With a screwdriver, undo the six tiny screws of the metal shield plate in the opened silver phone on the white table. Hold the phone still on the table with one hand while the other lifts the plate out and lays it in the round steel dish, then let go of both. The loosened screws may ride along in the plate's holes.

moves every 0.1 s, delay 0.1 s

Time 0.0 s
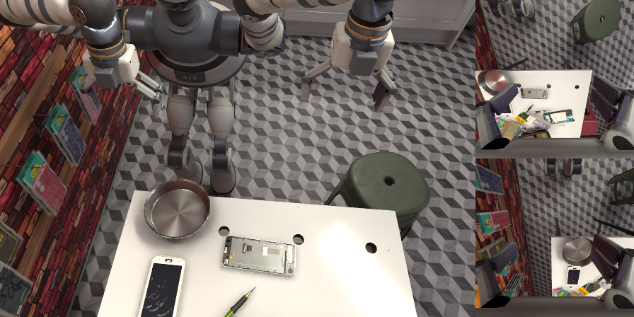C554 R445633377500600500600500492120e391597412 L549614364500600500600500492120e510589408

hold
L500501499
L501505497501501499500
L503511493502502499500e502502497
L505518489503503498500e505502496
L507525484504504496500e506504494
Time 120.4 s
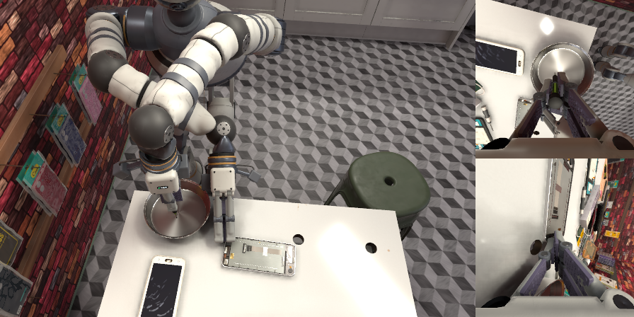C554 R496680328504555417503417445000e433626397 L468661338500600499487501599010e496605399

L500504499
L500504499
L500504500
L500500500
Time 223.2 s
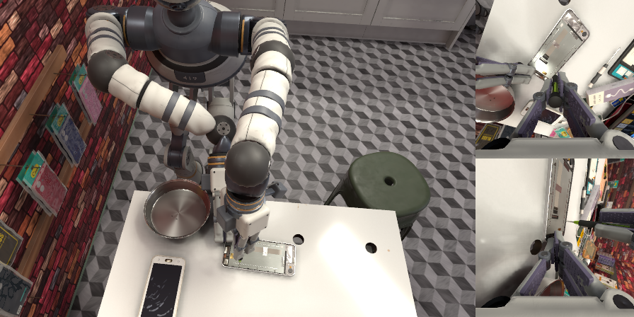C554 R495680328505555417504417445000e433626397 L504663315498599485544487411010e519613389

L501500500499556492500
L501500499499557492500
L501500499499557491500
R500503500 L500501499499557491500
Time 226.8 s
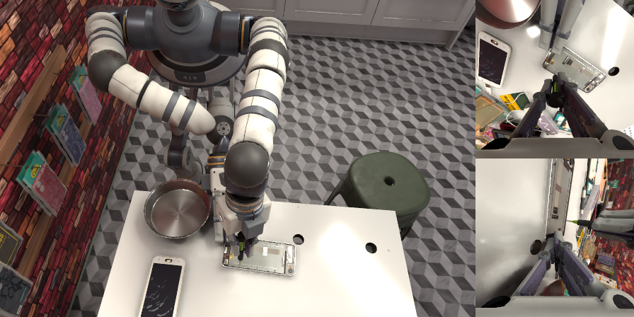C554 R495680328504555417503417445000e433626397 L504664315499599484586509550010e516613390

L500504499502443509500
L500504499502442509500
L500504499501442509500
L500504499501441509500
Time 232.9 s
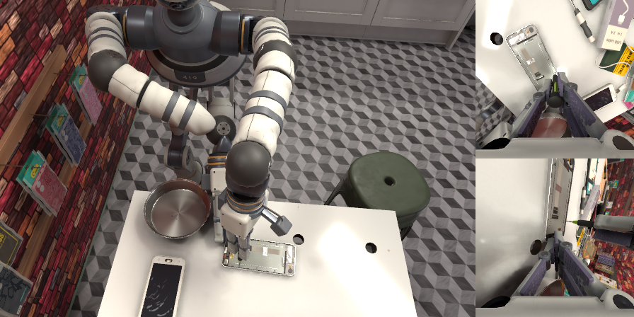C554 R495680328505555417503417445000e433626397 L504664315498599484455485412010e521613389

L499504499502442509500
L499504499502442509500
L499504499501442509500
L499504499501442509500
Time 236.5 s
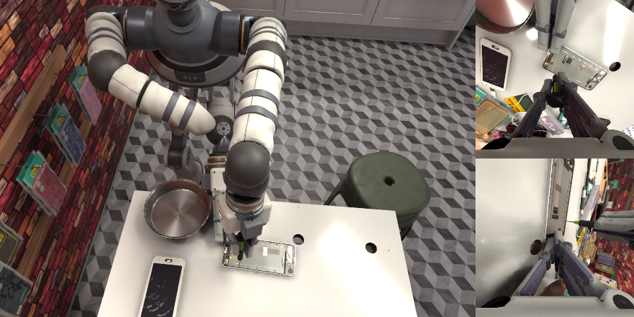C554 R495680328504555417504417445000e433626397 L504663315498599485597506524010e516613390

L500500500499557492500
L501500500499556492500e508500501
L501501500499557491500
L500501500499558491500
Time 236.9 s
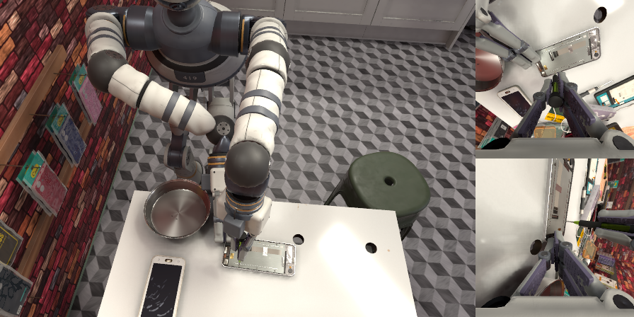C554 R495680328505555417504417445000e433626397 L504663315498599485584494446010e517613390

L500501500499557491500
L501500500499557491500
R500503500 L501500500499557492500
L501500499499557492500
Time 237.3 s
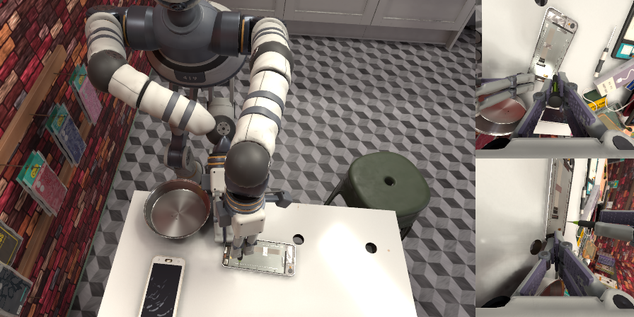C554 R495680328505555417504417445000e433626397 L504663315498599485516486402010e519613389

R500504500 L500501499498556492500
L500500499498557491500
L501500499499557491500
L500501499499558491500
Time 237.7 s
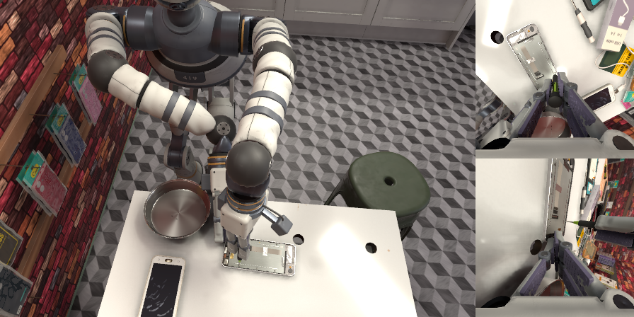C554 R495680328505555417504417445000e433626397 L504663315498599485439487422010e520613389

L500501499499557491500
R500503500 L500501499499553492500
L500502499499535495500
L500503499500514498500
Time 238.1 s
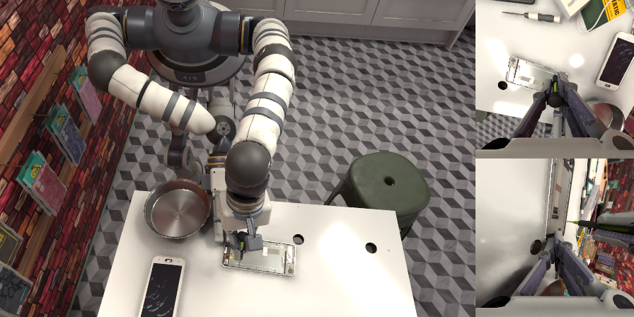C554 R495680328505556417504417445000e433626397 L504664315498599485401497490010e521615389

R500504500 L500503500500502500500
L500504500
hold
hold
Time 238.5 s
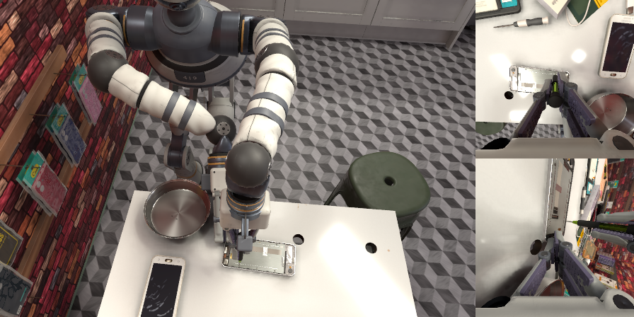C554 R495680328504555417504417445000e433626397 L504664315498599484400498502010e521614389

L500504500501477503500
L500504500502455507500
L500504500502443509500
L499504500502443509500
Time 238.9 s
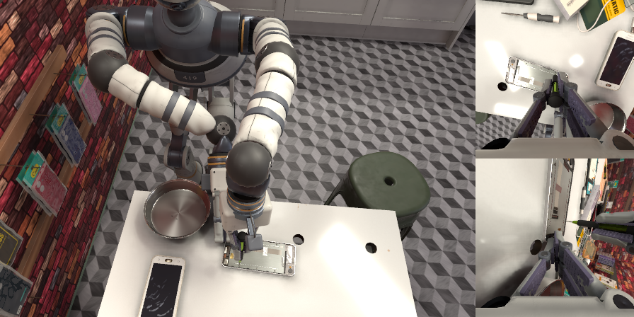C554 R495680328505555417503417445000e433626397 L505664315498599484404494472010e521614389

L499504500502442509500
L499504500502442509500
L499504500502442509500
L498504499502441509500
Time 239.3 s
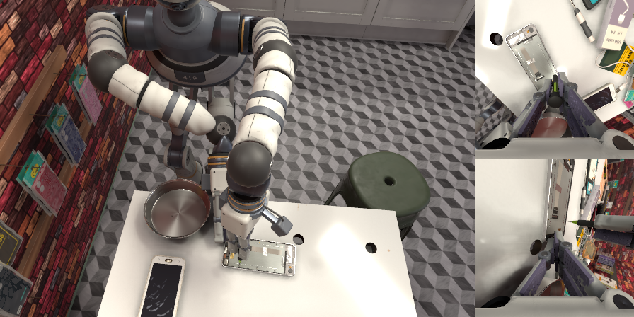C554 R495680328504555417503417445000e433626397 L504664315498599484454485412010e520613390

L498504499502442509500e498503499
L499504499502443509500
L499504499502442509500
L499504499502442509500
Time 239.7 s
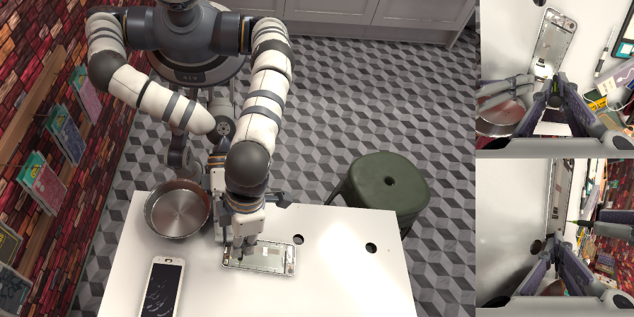C554 R495680328504555417503417445000e433626397 L504664315498599485535486407010e519613390

L499504499501441509500
L499504499501442509500
L499504498502442509500
L499504498502442509500
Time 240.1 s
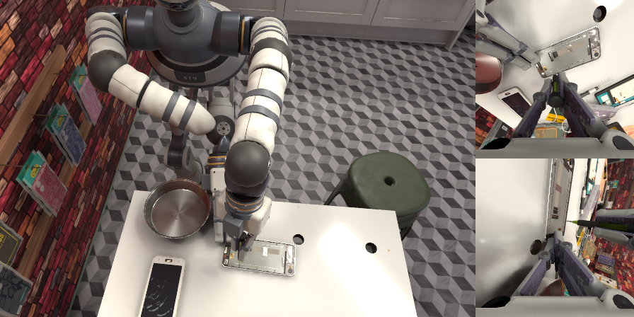C554 R495680328504555417503417445000e433626397 L504664315498599484592496462010e518612390

L500504499501442509500
L500504499501441509500
L500504499502441509500
L500504499502442509500
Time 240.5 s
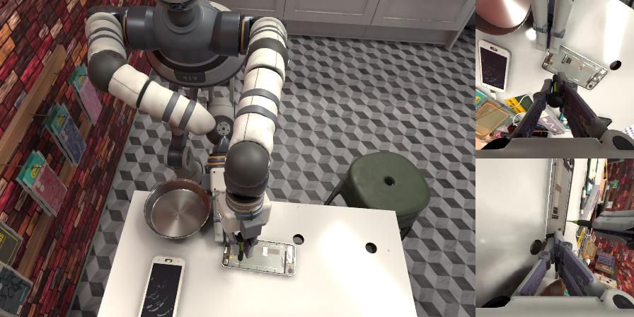C554 R495680328504555417503417445000e433626397 L504664315498599484591508541010e516612390

L500504499502442509500
L500504499502442509500
L500504499502442509500
L500504500501442509500
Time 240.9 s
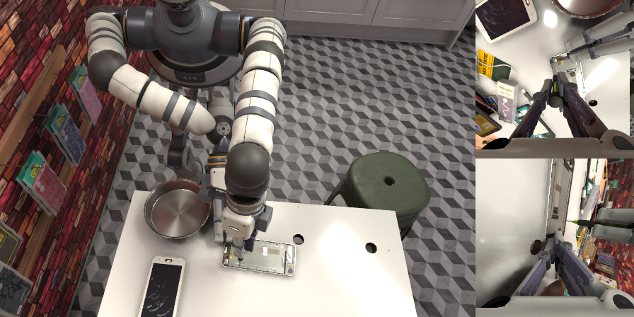C554 R495680328504555417503417445000e433626397 L504664314498599485531515594010e514614390

L500504500501442509500
L500504500502442509500
L500504500502442509500
L500503500502445509500
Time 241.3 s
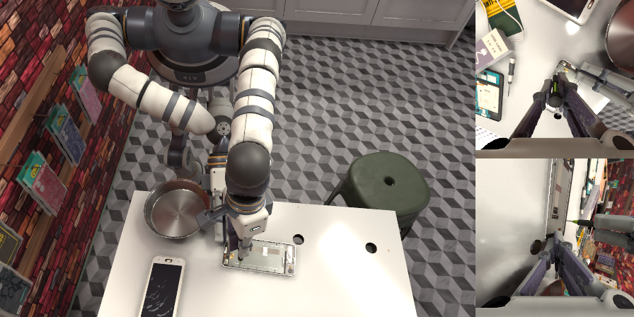C554 R495680328504555417503417445000e433626397 L504664315498599484452513587010e513613390

L500501500501464506500
L499499500501489502500
L499498500500519497500
L500499499500543494500
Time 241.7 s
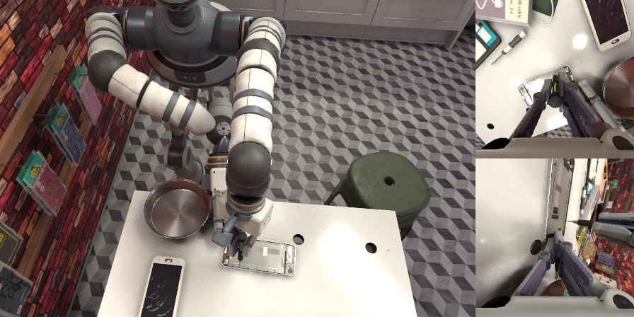C554 R495680328504555417503417445000e433626397 L504664315498599485415507553010e512613390

R500503500 L500500499499554492500
L500501499499556491500
L499500500499557491500
L499500500499557492500
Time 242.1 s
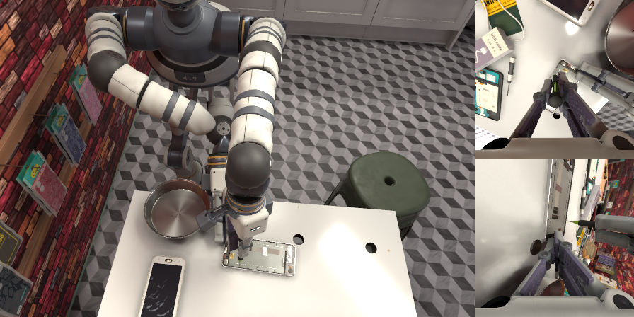C554 R495680328504556417504417445000e433626397 L504663315498599485479514597010e513614390

R500504500 L500501500499557492500
L500500499499557491500
L499500499499557491500
L499501500499557492500
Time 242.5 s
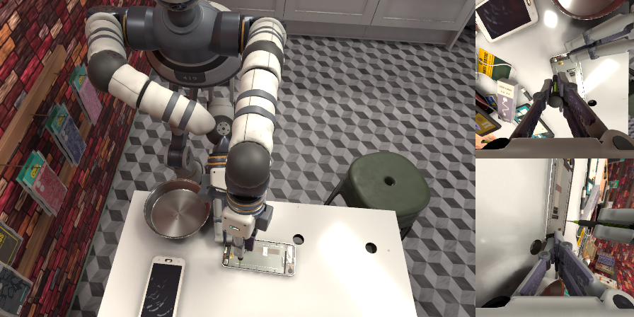C554 R495680328504555417504417445000e433626397 L504663315498599485549514586010e514614390

L500501501499557492500
L500500500499557491500
L500500500499556491500
L500501500499557491500
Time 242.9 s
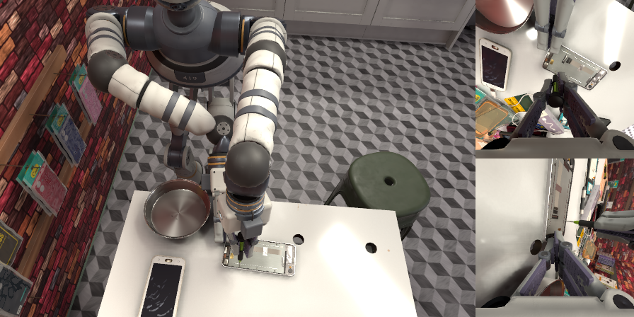C554 R495680328504555417504417445000e433626397 L504663315498599485597506523010e515613390

L500500500499557492500
L500500500499557492500
R500503500 L501501500499556491500
L501501500499557491500
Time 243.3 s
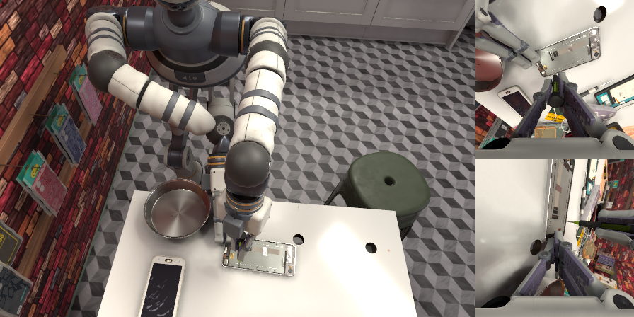C554 R495680328505555417504417445000e433626397 L504663315498599485583494445010e516613390

L500500500499557491500e507500501
L500500500499557492500
R500504500 L500500500499557492500
L500501500499558491500
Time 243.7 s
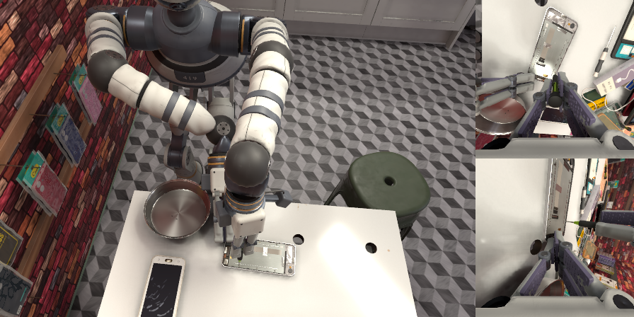C554 R495680328504556417504417444000e433626397 L504663315498599485517486402010e519613389

L501501499498558491500
L501500499498557492500
L501500499499557492500
L500500499499556491500
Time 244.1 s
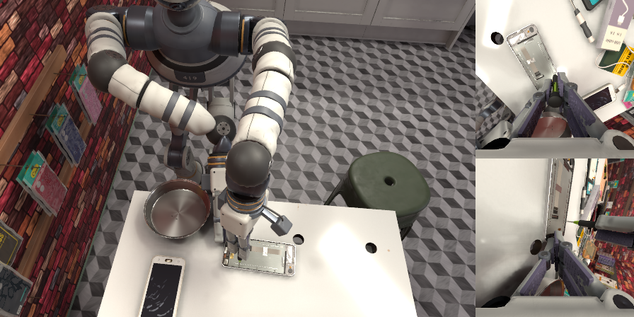C554 R495680328505555417504417445000e433626397 L504663315498599485438487423010e520613389

L500501499499557491500
L500501499499553492500
R500503500 L500502499499534495500
L500503499
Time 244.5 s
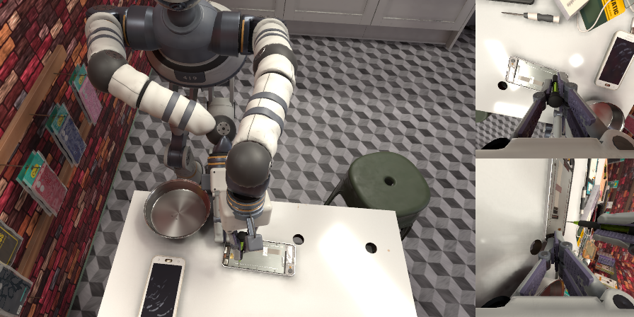C554 R495680328505555417504417445000e433626397 L504663315498599485401497490010e521615389

L500503499500502500500
L500504500
R500504500
hold
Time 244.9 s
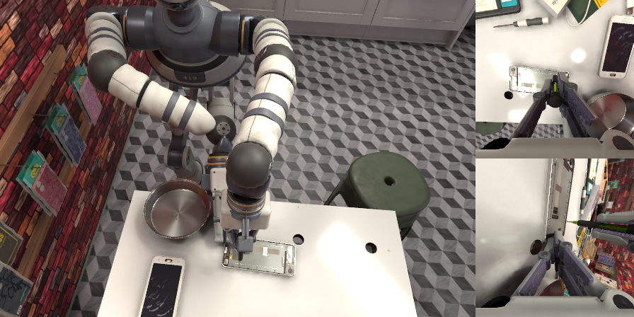C554 R495680328505556417504417445000e433626397 L504664315498599485400498502010e521614389

hold
L500504500501478503500
L500504500502455507500
L500504500502443509500
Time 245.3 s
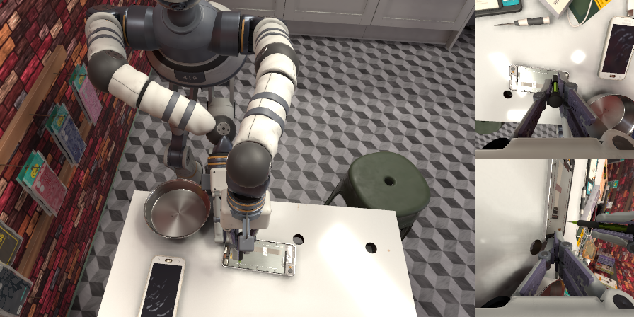C554 R495680328505555417504417445000e433626397 L504664315498599484400497492010e521614389

L499504500502442509500
L499504500502442508500
L499504500502442509500
L499504500502442509500
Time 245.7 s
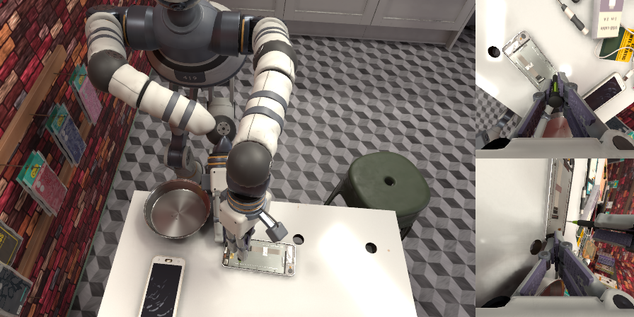C554 R495680328504555417504417445000e433626397 L504664315498599485438487423010e520613389

L499504500502442509500
L499504499502443508500
L499504499502442509500
L499504499502442509500
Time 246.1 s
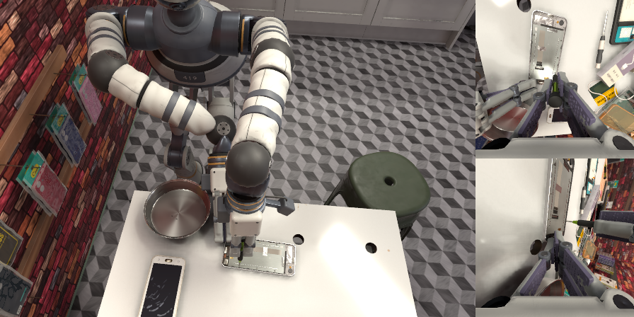C554 R495680328504555417503417445000e433626397 L504664315498599485515485402010e519612390

L499504499501441509500
L499504499502442509500
L499504499502443509500
L499504498502442509500
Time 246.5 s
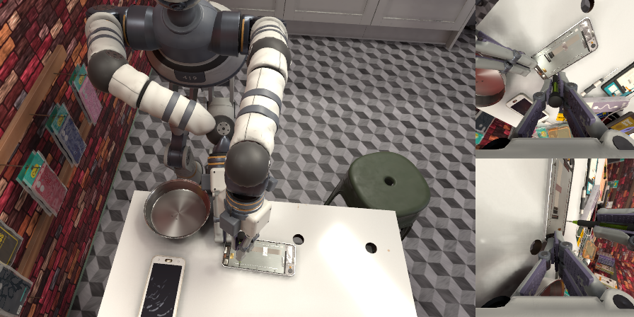C554 R495680328504555417503417445000e433626397 L504664315498599484583493444010e517612390

L499504499501442509500
L500504499501441509500
L500504499502442509500
L500504498502442509500
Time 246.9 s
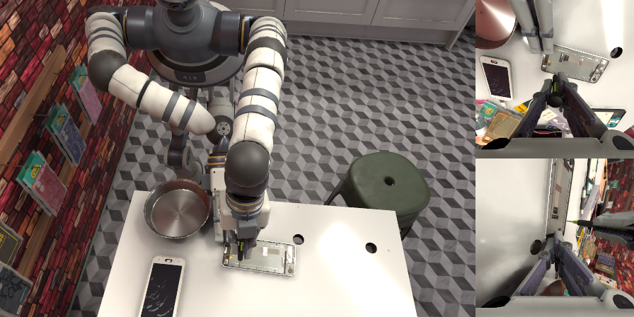C554 R495680328504555417503417445000e433626397 L504664315498599484598505522010e515612390

L500504499502442509500
L500504499502441509500
L500504499502442509500
L500504500502442509500
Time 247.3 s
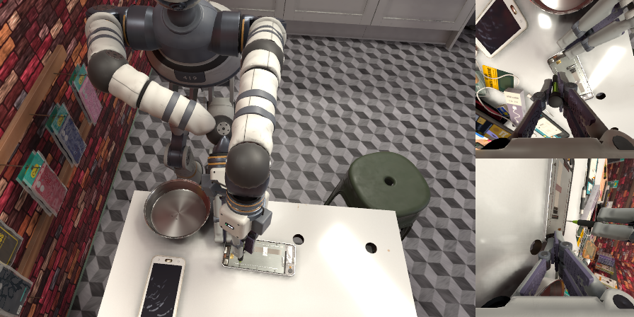C554 R495680328504555417503417445000e433626397 L504664315498599485550514585010e514613390

L500504500501443509500
L500504500502442509500
L500504500502441509500
L500504500502441509500e500501499
